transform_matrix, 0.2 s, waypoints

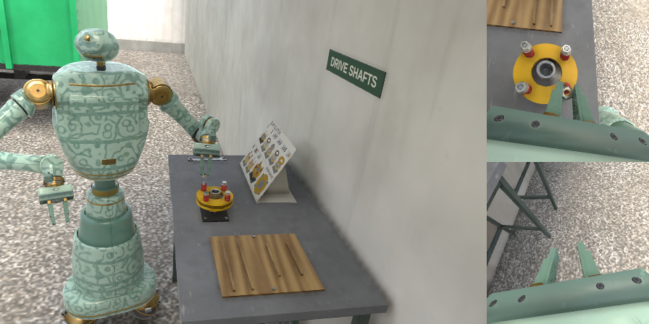R 456 -219 76, 71 4 -70, 5 -100 0, 33. L 398 342 164, 54 -26 -80, -43 -90 0, 16. Base. Camera 1786 -248 890, -80 44 -40, 44 89 10
right matrix: 0.703 0.054 0.709 0.456 0.037 -0.999 0.039 -0.219 0.710 -0.001 -0.704 0.076; gripper: 0.033
left matrix: 0.724 -0.430 0.540 0.398 -0.341 -0.903 -0.261 0.342 0.600 0.005 -0.800 0.164; gripper: 0.016
base: 0.000 0.000 0.000

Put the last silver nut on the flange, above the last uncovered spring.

right matrix: 0.703 0.054 0.709 0.456 0.037 -0.999 0.040 -0.219 0.710 -0.001 -0.704 0.076
left matrix: 0.723 -0.430 0.540 0.408 -0.341 -0.903 -0.261 0.337 0.600 0.005 -0.800 0.154; gripper: 0.013
